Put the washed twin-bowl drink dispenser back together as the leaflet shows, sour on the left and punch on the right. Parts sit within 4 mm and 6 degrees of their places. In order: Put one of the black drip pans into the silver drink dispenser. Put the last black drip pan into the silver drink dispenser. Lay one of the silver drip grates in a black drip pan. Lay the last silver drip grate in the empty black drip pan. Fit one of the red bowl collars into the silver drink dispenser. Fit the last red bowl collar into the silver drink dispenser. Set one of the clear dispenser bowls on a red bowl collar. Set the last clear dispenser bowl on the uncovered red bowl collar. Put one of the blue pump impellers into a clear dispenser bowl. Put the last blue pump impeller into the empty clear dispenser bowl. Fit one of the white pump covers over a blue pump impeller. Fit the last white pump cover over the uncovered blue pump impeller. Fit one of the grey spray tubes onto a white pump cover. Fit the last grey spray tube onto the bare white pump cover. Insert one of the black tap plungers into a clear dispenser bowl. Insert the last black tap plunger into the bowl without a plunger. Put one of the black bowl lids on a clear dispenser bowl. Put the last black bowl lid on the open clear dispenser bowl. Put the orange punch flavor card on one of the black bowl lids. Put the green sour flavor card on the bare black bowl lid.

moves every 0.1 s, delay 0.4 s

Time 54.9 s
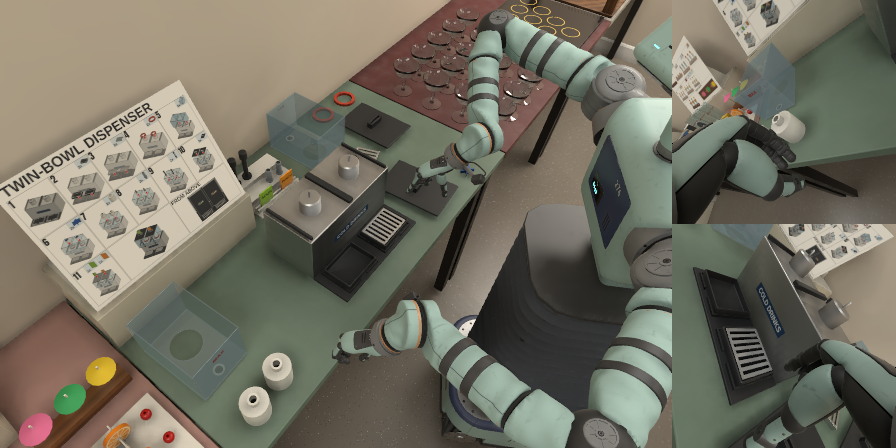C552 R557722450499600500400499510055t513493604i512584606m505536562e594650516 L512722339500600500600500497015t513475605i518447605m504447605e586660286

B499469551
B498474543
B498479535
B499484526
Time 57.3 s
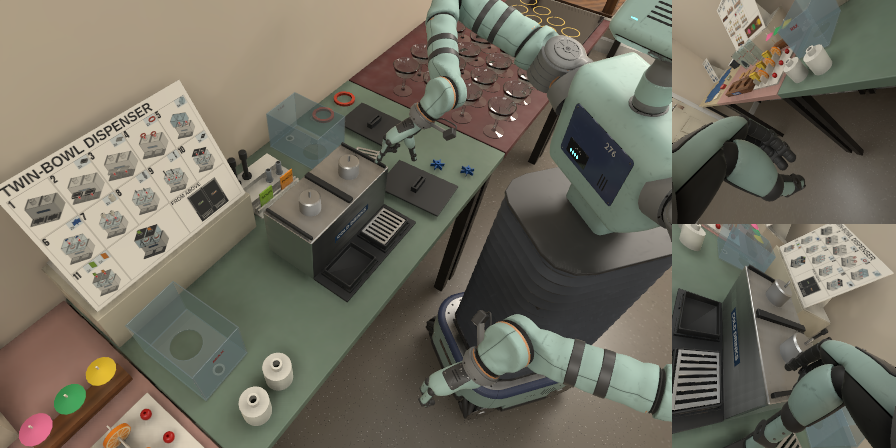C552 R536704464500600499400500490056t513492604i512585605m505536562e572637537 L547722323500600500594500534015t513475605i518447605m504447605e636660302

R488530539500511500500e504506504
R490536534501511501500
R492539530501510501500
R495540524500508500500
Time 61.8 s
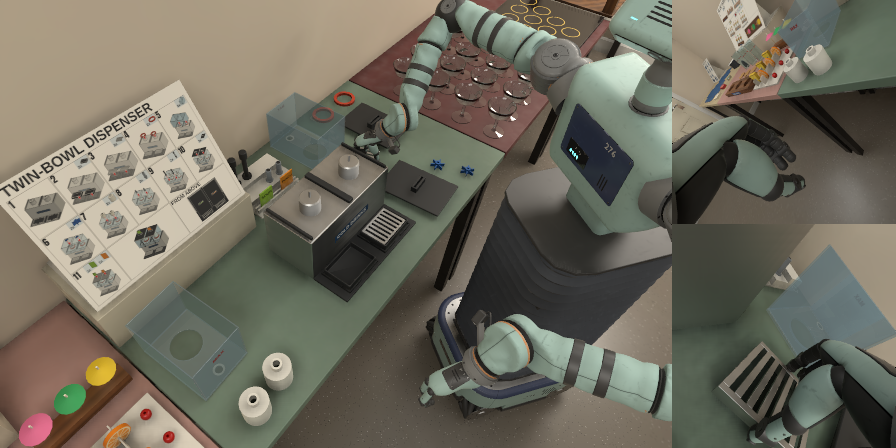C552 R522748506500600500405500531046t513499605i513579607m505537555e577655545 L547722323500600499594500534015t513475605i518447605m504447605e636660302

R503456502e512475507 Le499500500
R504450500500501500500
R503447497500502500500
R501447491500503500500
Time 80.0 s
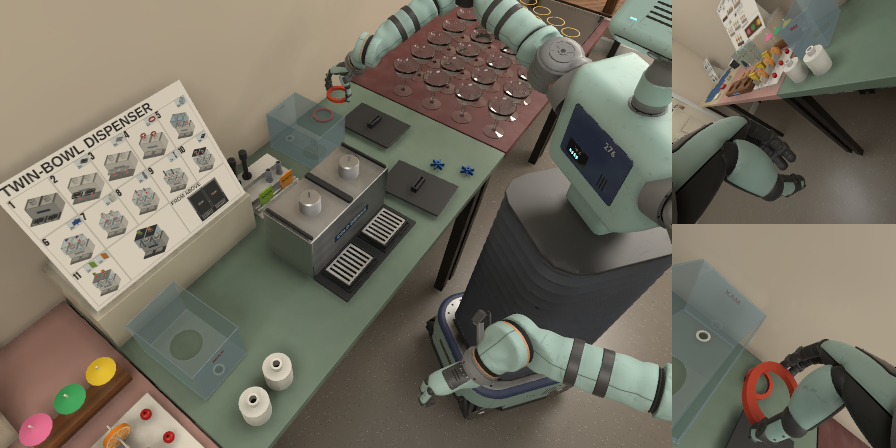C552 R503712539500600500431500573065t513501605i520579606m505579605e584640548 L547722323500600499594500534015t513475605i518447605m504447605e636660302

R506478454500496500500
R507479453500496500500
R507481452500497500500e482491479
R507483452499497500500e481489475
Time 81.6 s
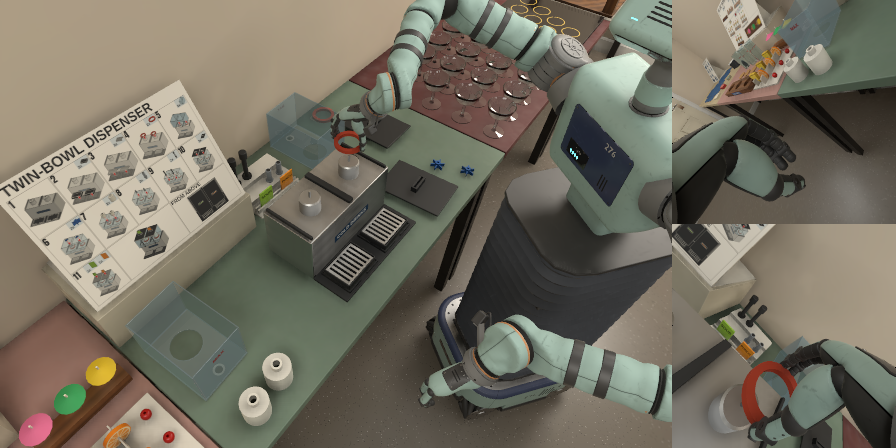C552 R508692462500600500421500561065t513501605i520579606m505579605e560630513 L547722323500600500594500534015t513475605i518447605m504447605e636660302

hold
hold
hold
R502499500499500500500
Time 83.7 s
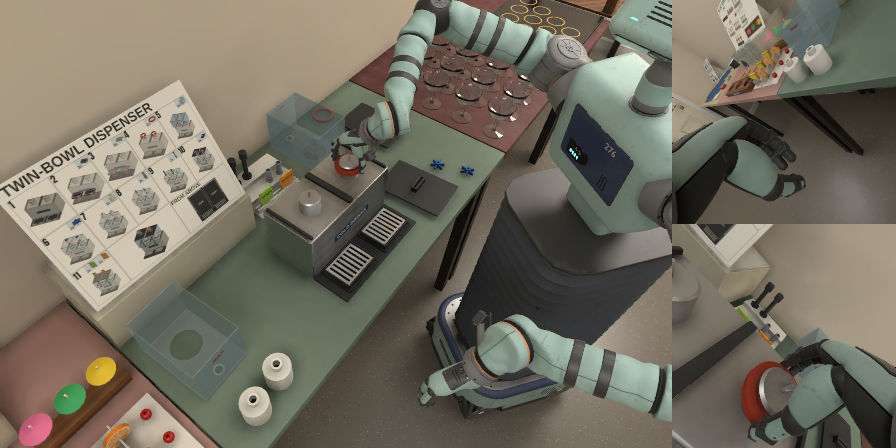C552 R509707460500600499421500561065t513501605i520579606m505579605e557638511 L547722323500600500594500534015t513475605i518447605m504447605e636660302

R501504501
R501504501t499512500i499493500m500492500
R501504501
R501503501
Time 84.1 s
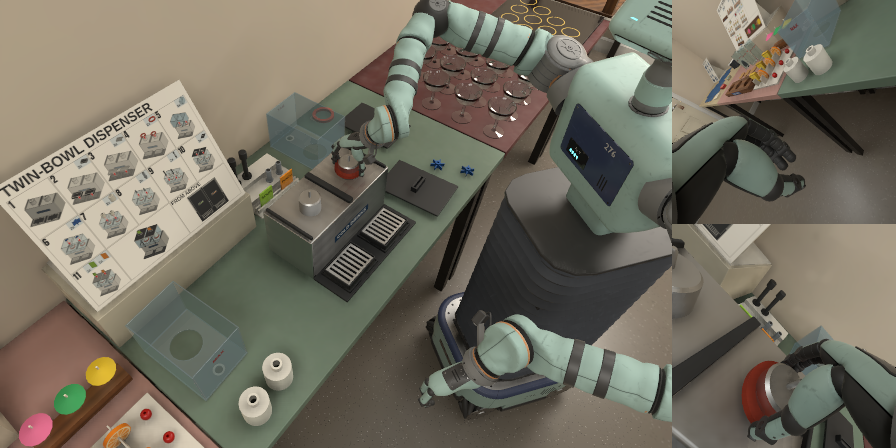C552 R509709460500600499421500561065t514502605i520579606m505579605e556639510 L547722323500600500594500534015t513475605i518447605m504447605e636660302

hold
R502500500499500500500
hold
hold
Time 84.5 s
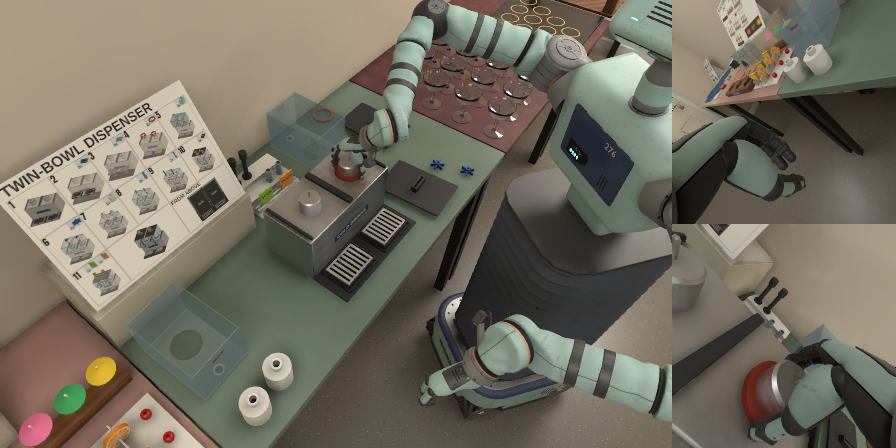C552 R509712460500600499421500561065t513501605i520578605m505579605e556640510 L547722323500600500594500534015t513475605i518447605m504447605e636660302

R501499501500500500500
hold
hold
hold
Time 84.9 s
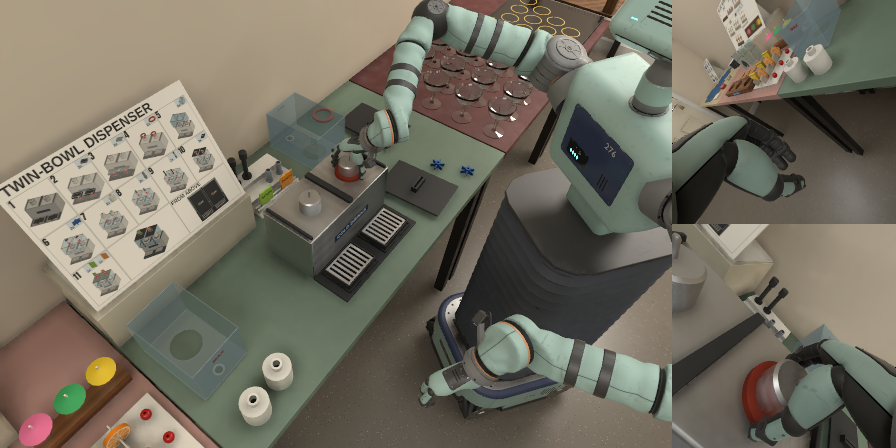C552 R509712460499600499421500561065t513501605i520579605m505579605e556641510 L547722323500600500594500534015t513475605i518447605m504447605e636660302

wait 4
Rt500509500i500496500m500495500
Rt500502500i500499500m500498500
Rt500499500i500501500m500501500
Rt500499500i500501500m500502500
Rt500498500i500502500m500502500
Rt500498500i500503500m500503500
Rt500495500i500505500m500505500
Rm500506500
Rm500505500
Rt500499500
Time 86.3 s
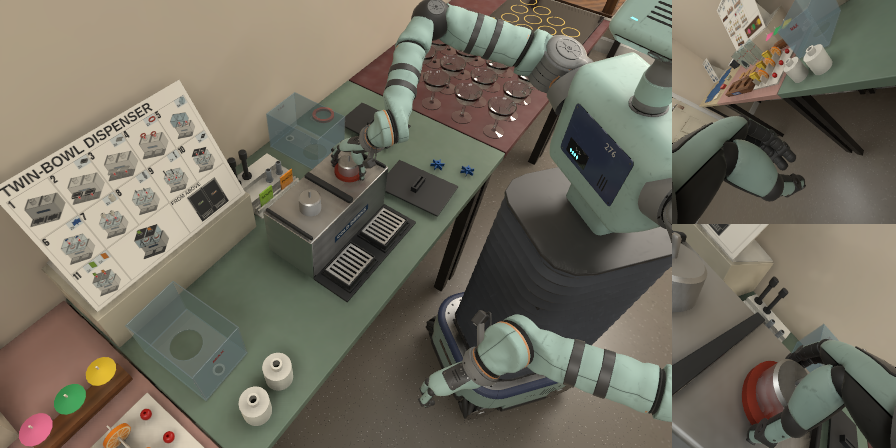C552 R509712460499600499421500561069t513499605i520580605m505581605e556640510 L547722323500600500594500534015t513475605i518447605m504447605e636660302

Rm500502500
hold
hold
Rm500499500
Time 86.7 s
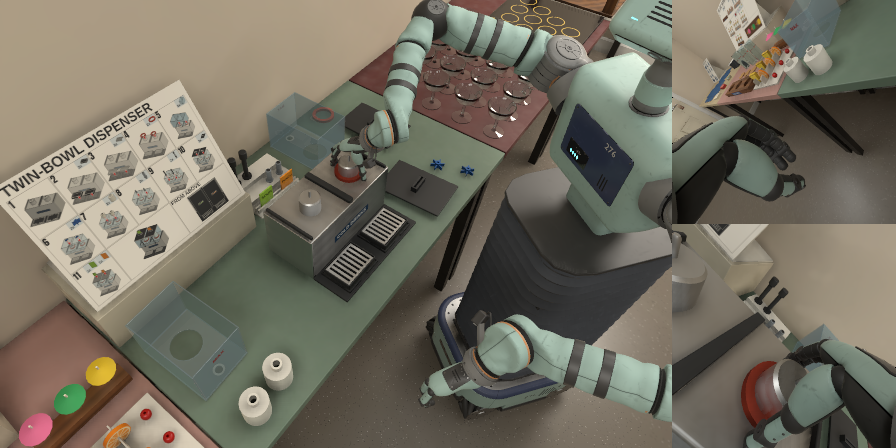C552 R509712460499600499421500561080t513494604i520586605m505587605e556641510 L547722323500600500594500534015t513475605i518447605m504447605e636660302

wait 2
R501496501m500498501
R501489501
R502481501m500499500
R502473503500499500500
R501469507
R500473513500498500500
R499480519500497500500
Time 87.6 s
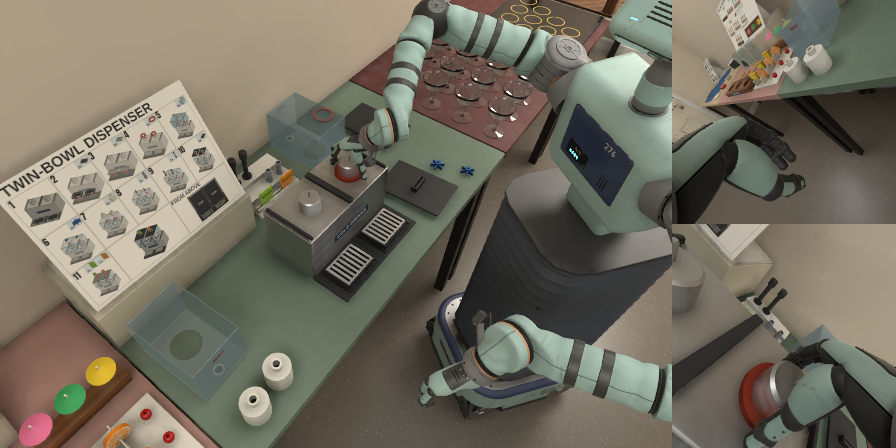C552 R509710460499600499421500561080t513494605i520586605m505586606e556639511 L547722323500600500594500534015t513475605i518447605m504447605e636660302

R496488526500497500500
R493495533500497499500
R489503540500495500500
R487509546500494500500
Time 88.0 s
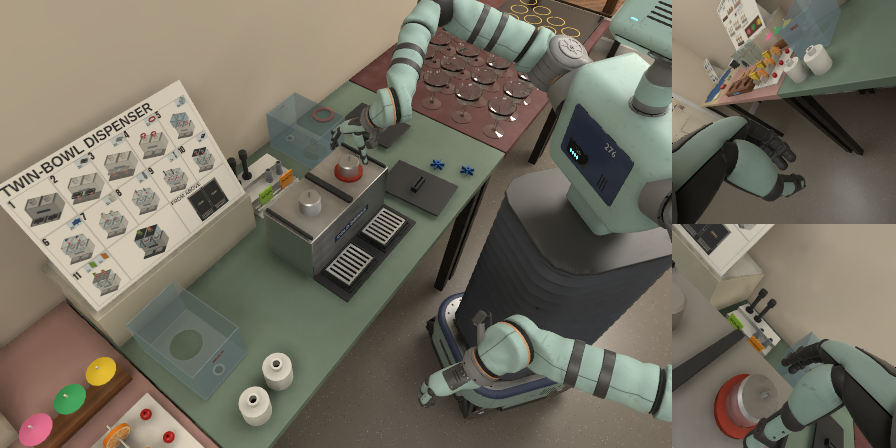C552 R509699463499600499420500560080t513494605i520586605m505586605e559634515 L547722323500600500594500534015t513475605i518447605m504447605e636660302

R487511549500494500500
R488511550500493500500
R490510551500492501500
R492509550500492501500
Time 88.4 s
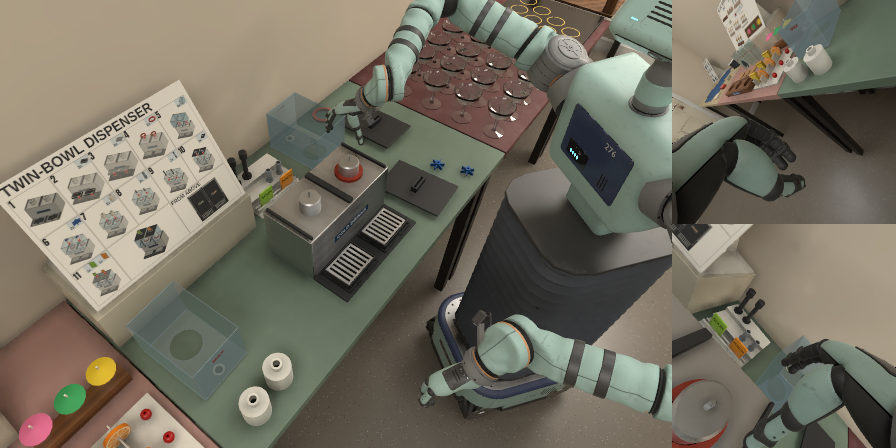C552 R505697477500600499416501555080t513494605i520586605m505586605e565635526 L547722323500600500594500534015t513475605i518447605m504447605e636660302

R494509551501492500500
R496510552501492500500
R497509551500492500500
R497509551500492500500
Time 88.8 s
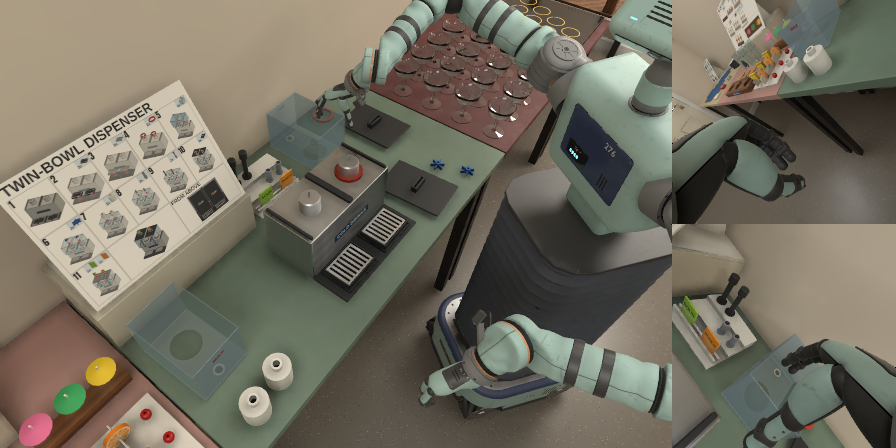C552 R500702499500600498411501545080t513494605i520586605m505586605e574639539 L547722323500600500594500534015t513475605i518447605m504447605e636660302

R498511551500493501500
R497514550500493501500e507503505
R496519547501493500500
R495525543501493500500
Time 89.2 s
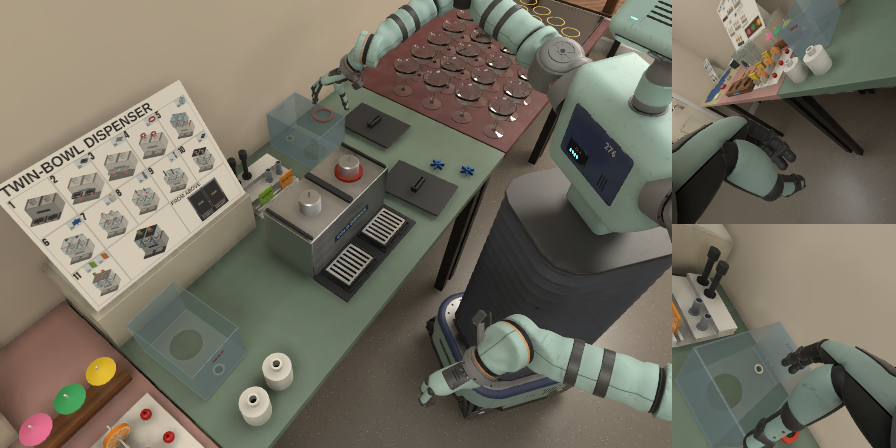C552 R497707522501600499406501534080t513494605i520586605m505586605e583641548 L547722323500600500594500534015t513475605i518447605m504447605e636660302

R494532538501493501500
R494536533501494501500
R495539525500496500500
R495538517500497500500
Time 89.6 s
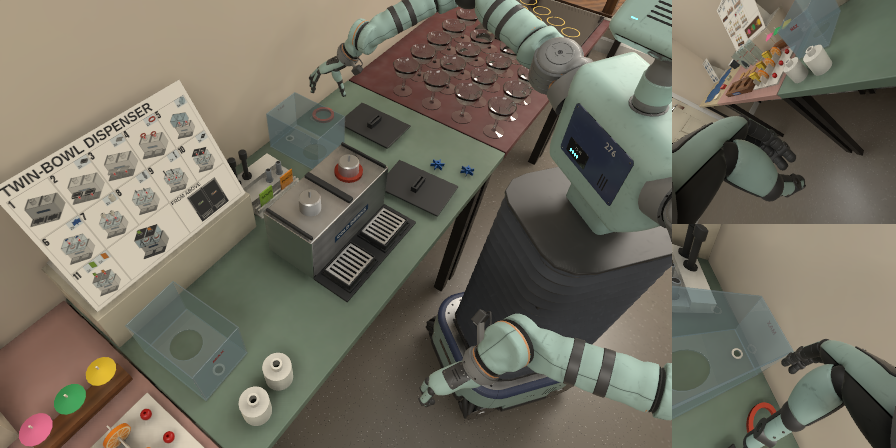C552 R495714544501600499403501523080t513494605i520586605m505586605e586643550 L547722323500600499594500534015t513475605i518447605m504447605e636660302

R497530510
R499520505
R501509502
R501501500
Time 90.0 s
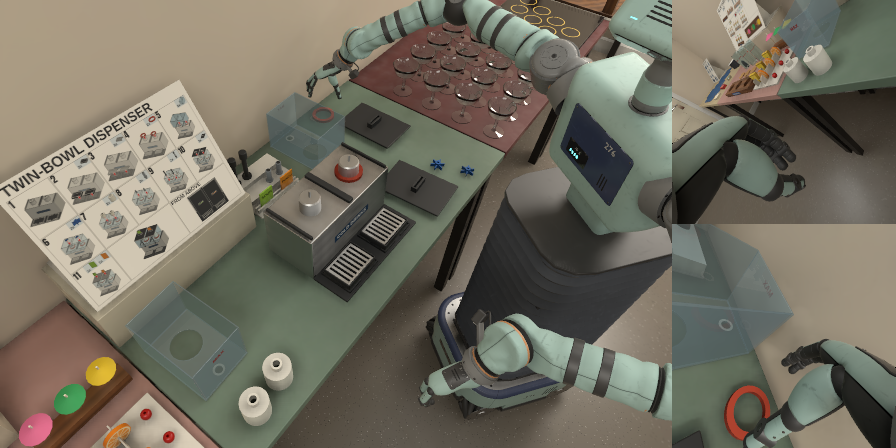C552 R492730559501600499401501515080t513494605i520586605m505586605e581654548 L547722323500600499594500534015t513475605i518447605m504447605e636660302

hold
hold
hold
hold
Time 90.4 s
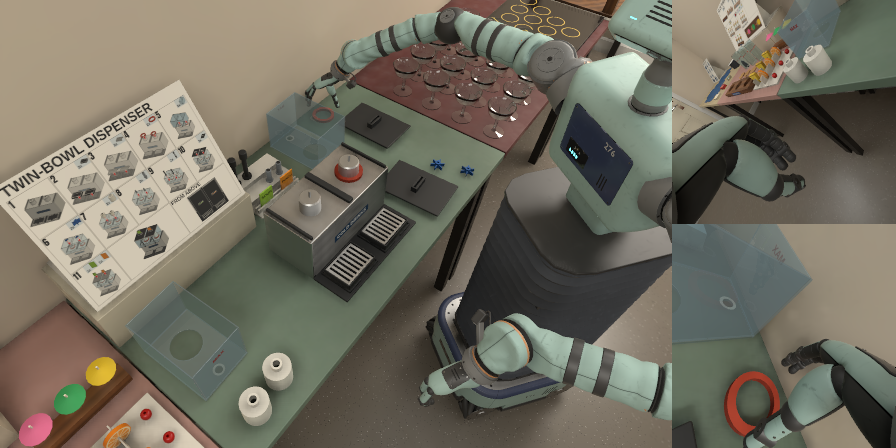C552 R491740563501600499401501514080t513494605i520586605m505586605e578664546 L547722323500600499594500534015t513475605i518447605m504447605e636660302

R502498498
R502498497
hold
hold
R501499499t500499500
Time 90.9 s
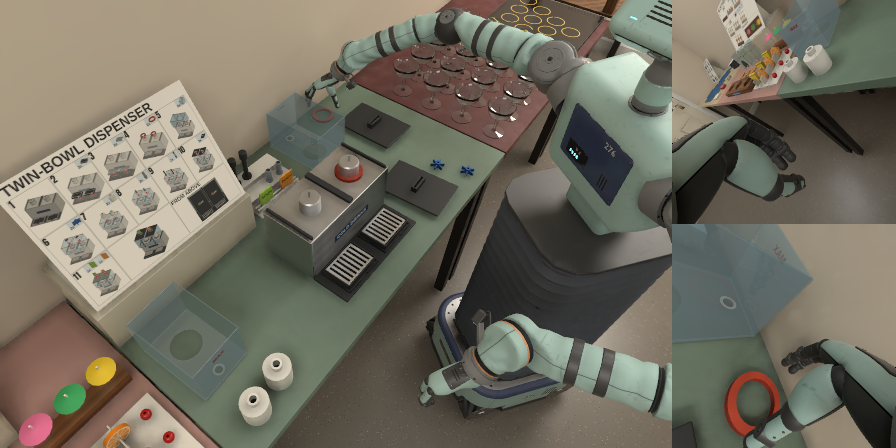C552 R491740562501600499401501514080t513494605i520586605m505586605e578664546 L547722323500600499594500534015t513475605i518447605m504447605e636660302

R501504500t500497499i500502500m500502500
R501509500501500501500
R501513500m500502500
R501515500
R501513500
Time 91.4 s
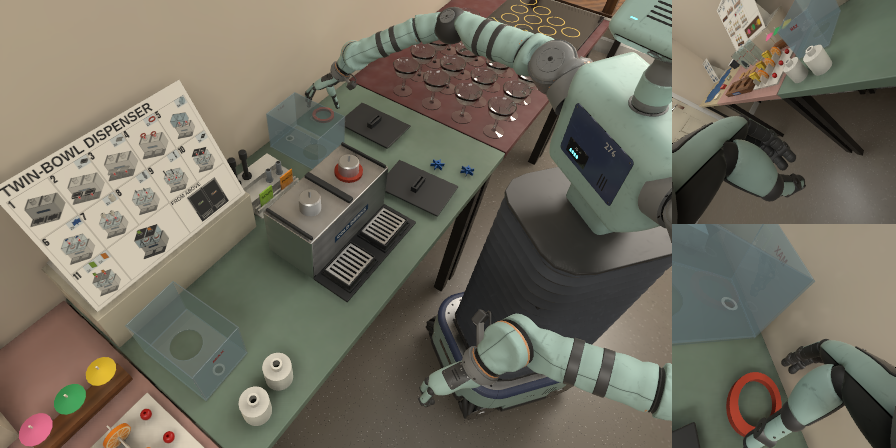C552 R491740562501600499401501514080t513493604i520586605m505586605e578664546 L547722323500600499594500534015t513475605i518447605m504447605e636660302

R501509499
R502503499
hold
R501499500
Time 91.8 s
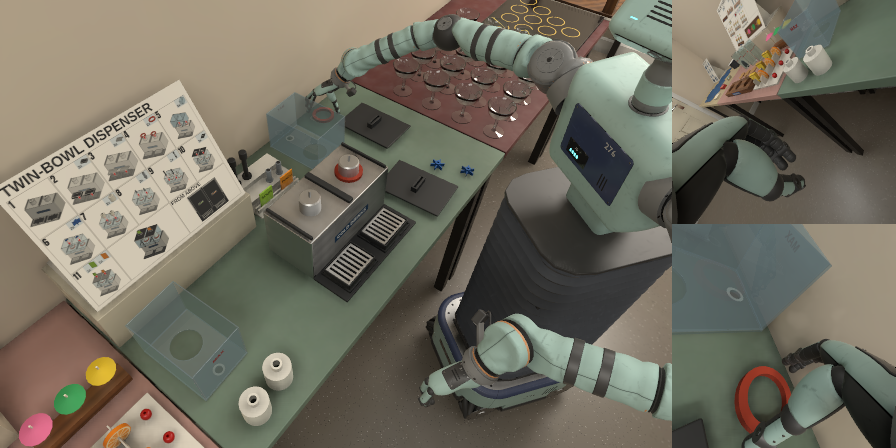C552 R491747562500600500401500514081t513491604i520588605m505588605e577669544 L547722323500600499594500534015t513475605i518447605m504447605e636660302

hold
hold
Rt500506501i500497500m500497500
Rt500508501i500492500m500491500
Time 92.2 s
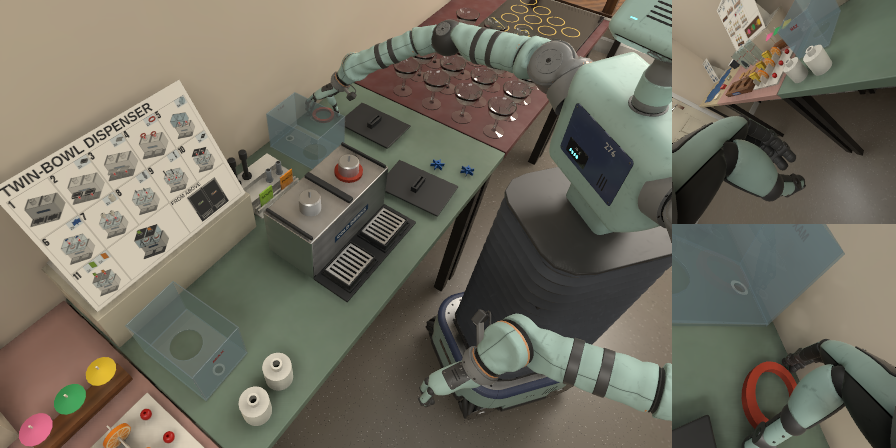C552 R491749562500600500401500514081t513491604i520588605m505588605e577671543 L547722323500600499594500534015t513475605i518447605m504447605e636660302

Rt500507501i500488500m500488500
Rt499505500i500495500m500489500
Rt499504500i500496500m500494500
Rt500502500i500498500m500500501
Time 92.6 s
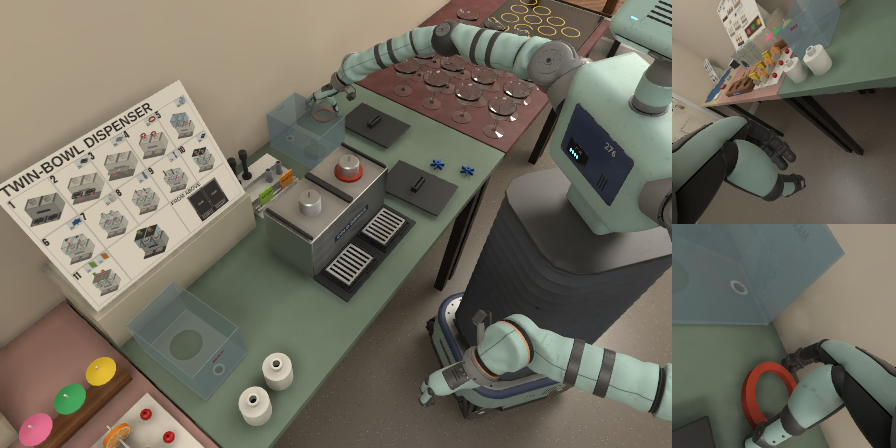C552 R490749562499600500401499514080t513494604i520585605m505587605e577672543 L547722323500600499594500534015t513475605i518447605m504447605e636660302

Rt501506501i500495500m500498500
Rt501512501i500493500m500495500
Rt501513502
Rt501514501i499492501m500493500
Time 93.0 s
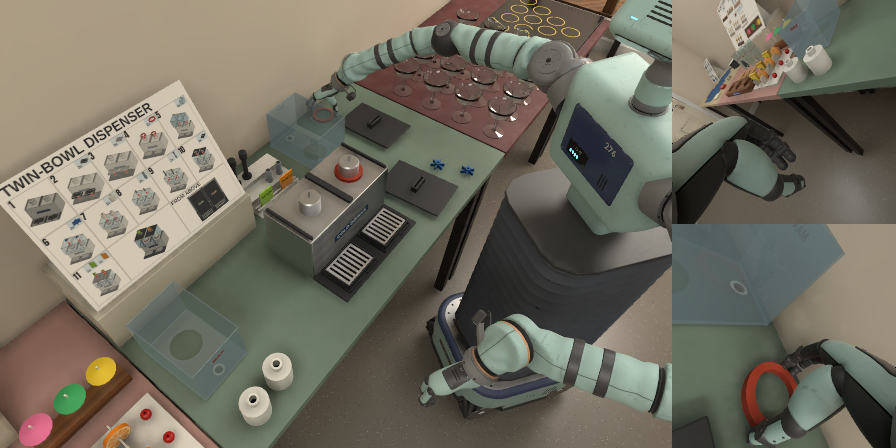C552 R490749562499600500401499514067t513498604i520578605m505578605e577672543 L547722323500600499594500534015t513475605i518447605m504447605e636660302

Ri499491501
hold
Ri499491500
hold
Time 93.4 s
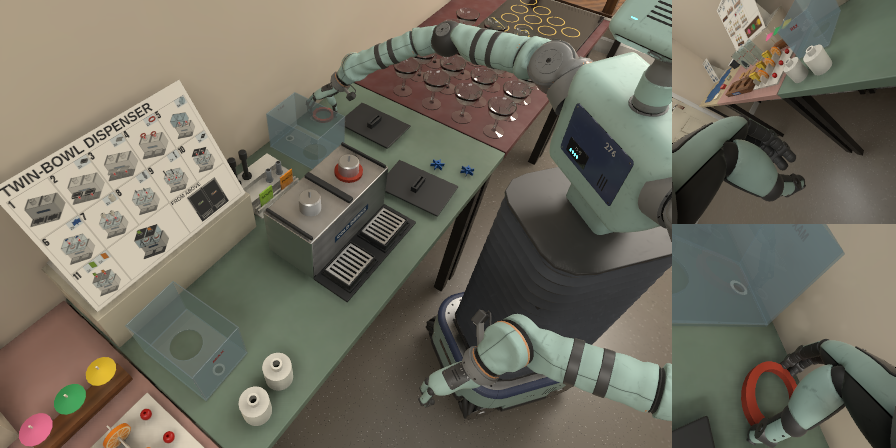C552 R490749562499600500401499514066t513499605i520577605m505578605e577672543 L547722323500600499594500534015t513475605i518447605m504447605e636660302

hold
hold
hold
hold
R502497499
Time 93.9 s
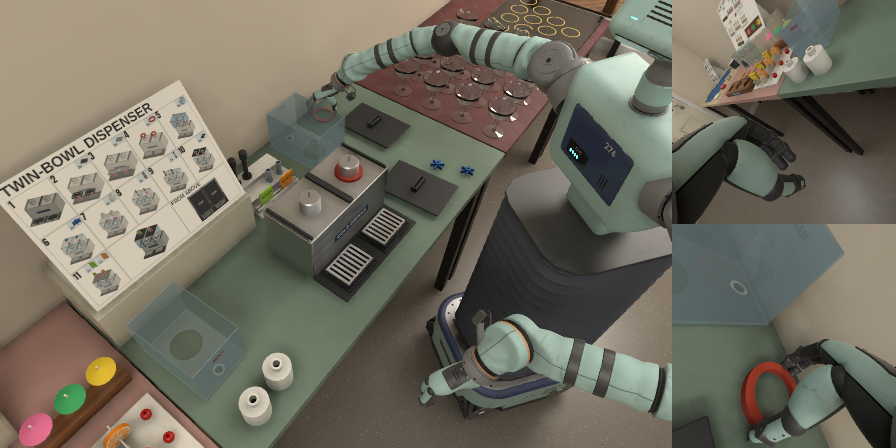C552 R490749562499600500401499514065t513499605i520577605m505578605e577672543 L547722323500600499594500534015t513475605i518447605m504447605e636660302

R502489499
R502479498
R505466494e505468509
R508456489e507458510
R509451484
R509450480
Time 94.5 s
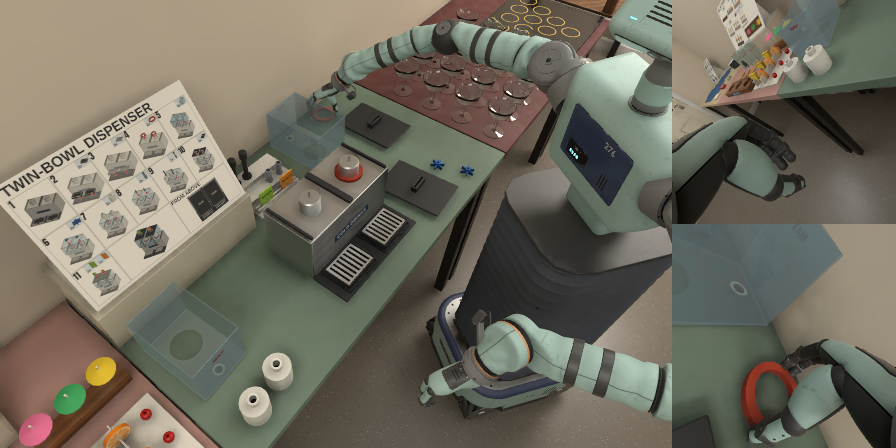C552 R491748562500600500401500514065t513499605i520576605m505577605e577670544 L547722323500600499594500534015t513475605i518447605m504447605e636660302

R507451474
R505454467
R503459461
R501464457
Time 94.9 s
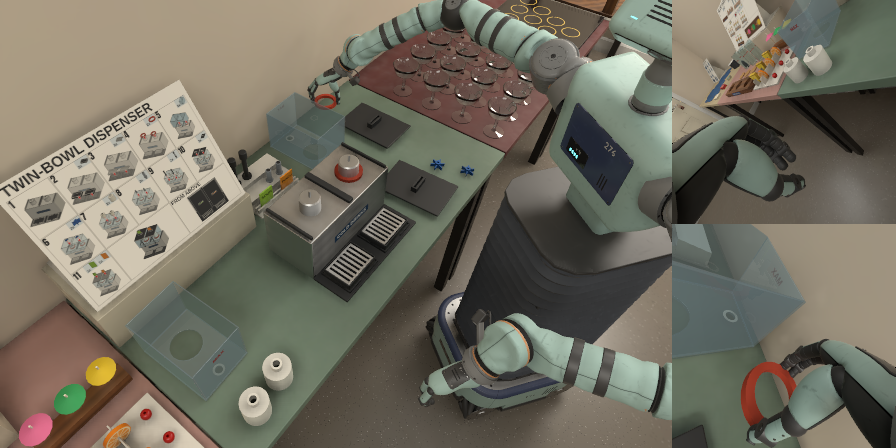C552 R493731558499600501401499514065t513499605i520576605m505577605e581653548 L547722323500600499594500534015t513475605i518447605m504447605e636660302

R499469454
R498473451
R497478449
R496481448
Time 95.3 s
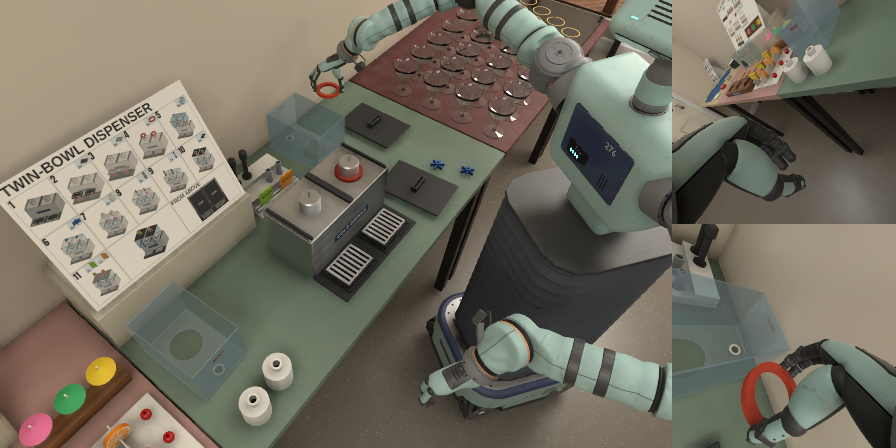C552 R495712544499600501401499514065t513499605i520576605m505577605e587642551 L547722323500600499594500534015t513475605i518447605m504447605e636660302

R496484448
R495486447e476495478
R495488447
R495489447499500500500
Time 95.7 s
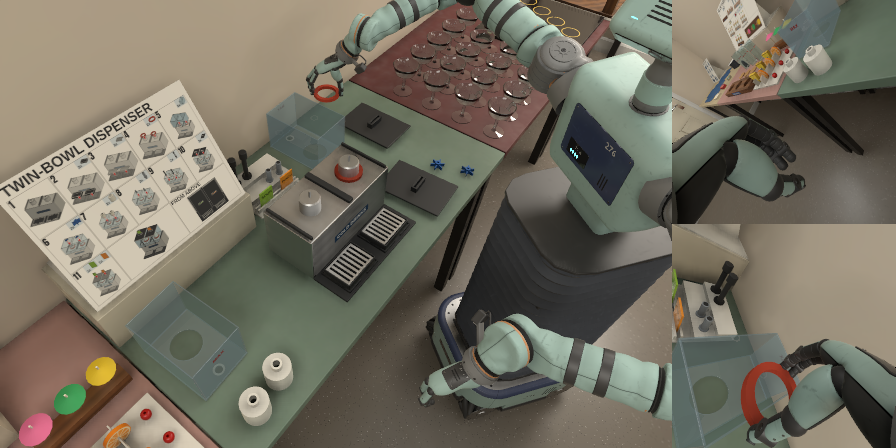C552 R494701523500600501401499514065t513499605i520576605m505577605e584639548 L547722323500600499594500534015t513475605i518447605m504447605e636660302

R494490447
R494492447
R494493447
R495494447
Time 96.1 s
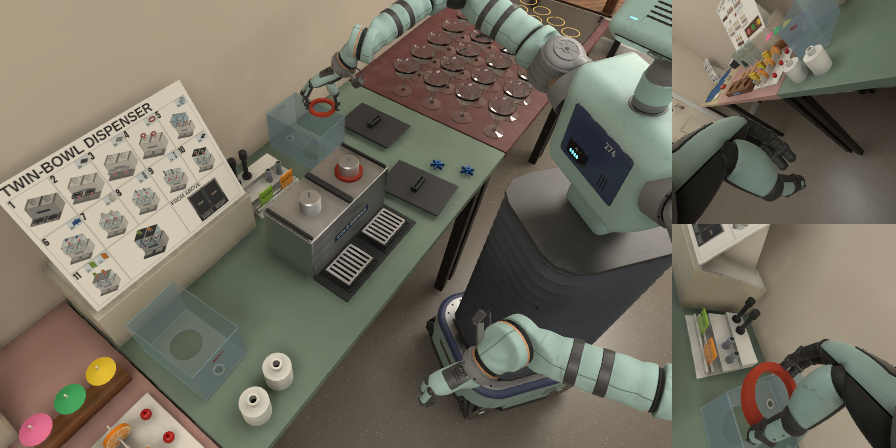C552 R491695499500600501401500514065t513499605i520576605m505577605e574637539 L547722323500600499594500534015t513475605i518447605m504447605e636660302

R495495447e478499457
R496496447e482497456
R498496447
R500498447
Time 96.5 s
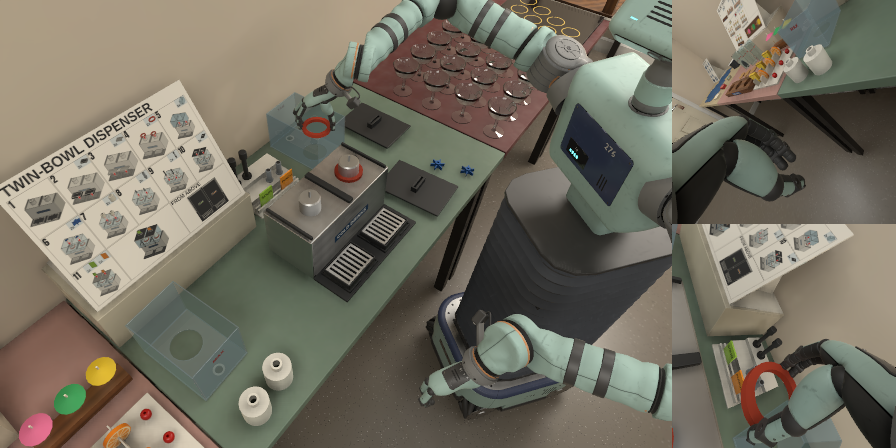C552 R488692475500600500401500514065t513499605i520576605m505577605e564637525 L547722323500600499594500534015t513475605i518447605m504447605e636660302

R500502451
R499507457
R500510469
R501511482
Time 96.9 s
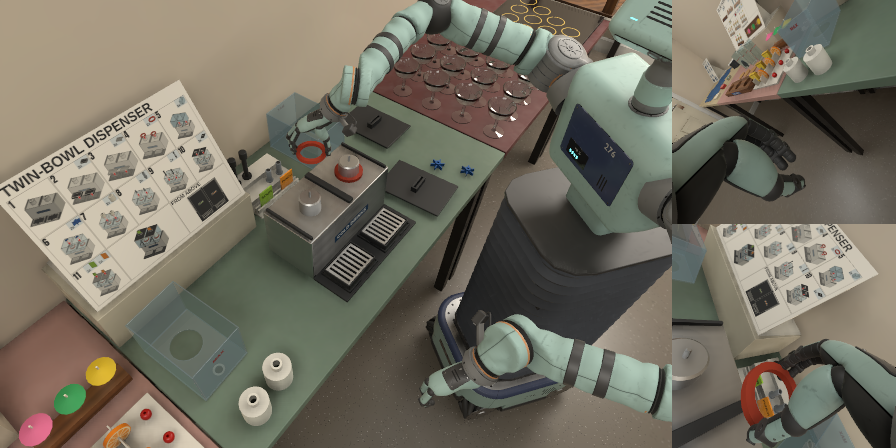C552 R486691451500600500401500514065t513499605i520576605m505577605e556636507 L547722323500600500594500534015t513475605i518447605m504447605e636660302

R502514493
R502515500
R501509502
hold
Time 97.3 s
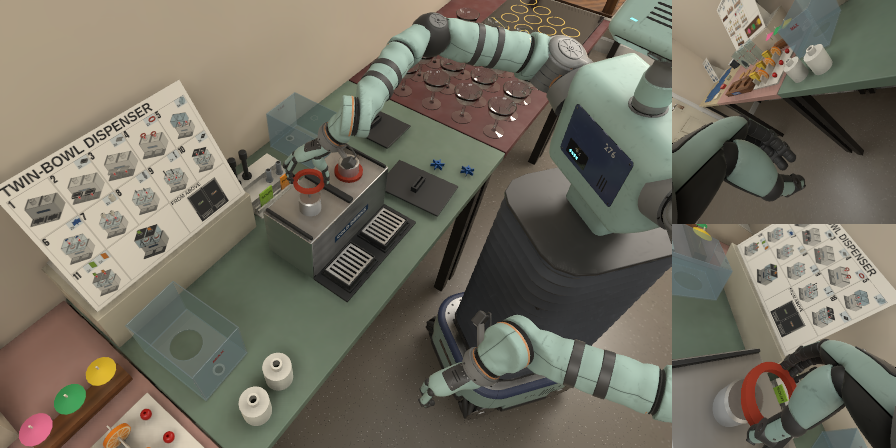C552 R485694432500600500401500514065t513499605i520576605m505577605e553639490 L547722323500600500594500534015t513475605i518447605m504447605e636660302

hold
hold
hold
hold
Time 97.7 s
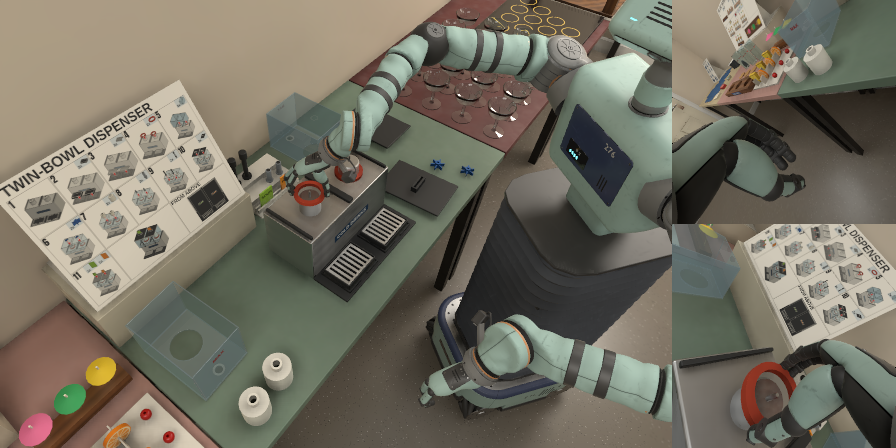C552 R485700430500600500401500514065t513499605i520576605m505577605e552643488 L547722323500600500594500534015t513475605i518447605m504447605e636660301

R501499504
hold
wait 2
R502498501501500500500
R502499501502500500500
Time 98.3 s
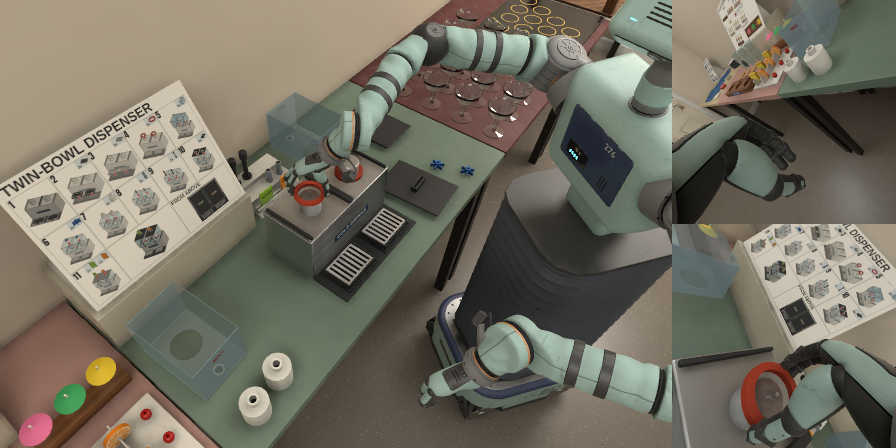C552 R485700431500600500401500514065t513499605i520576605m505577605e552643488 L547722323500600500594500534015t513475605i518447605m504447605e636660301

R501500501
R501502501501500500500
R502503501
R502504501
R501504501
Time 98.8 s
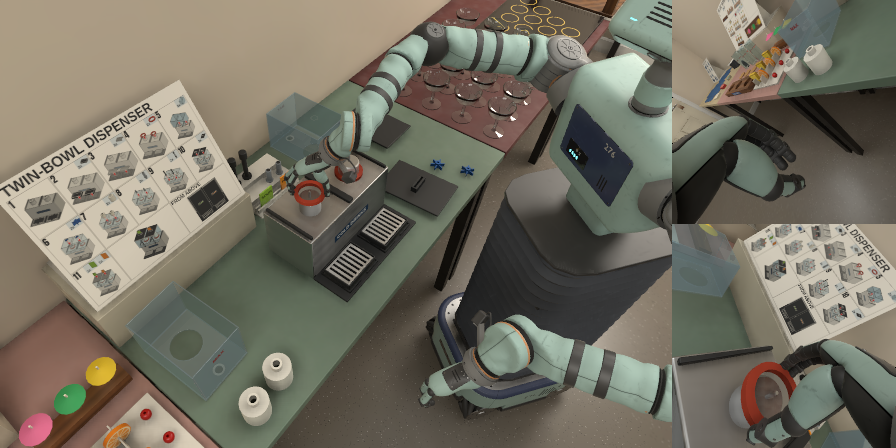C552 R485700431500600501401500514065t513499605i520576605m505577605e552643488 L547722323500600500594500534015t513475605i518447605m504447605e636660301

R501504501
R501503501
R501503501
R501503501
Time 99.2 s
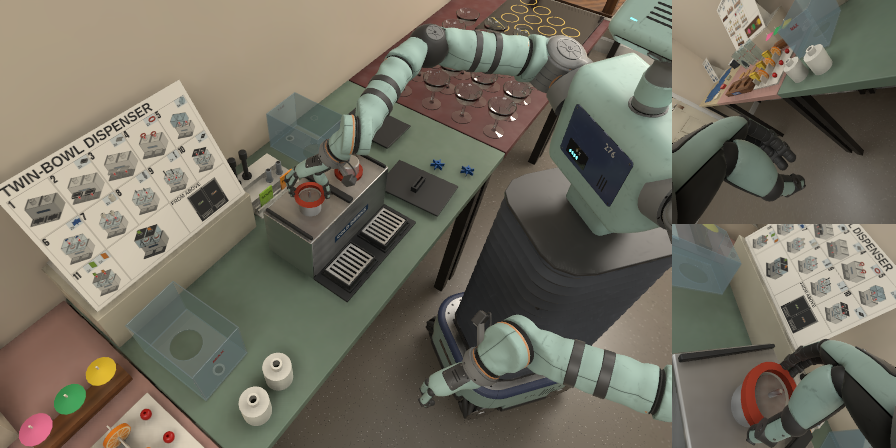C552 R485702431500600502401500514065t513499605i520576605m505577605e552643487 L547722323500600500594500534015t513475605i518447605m504447605e636660301

R501504502
R501504502
R501504501
R501504501
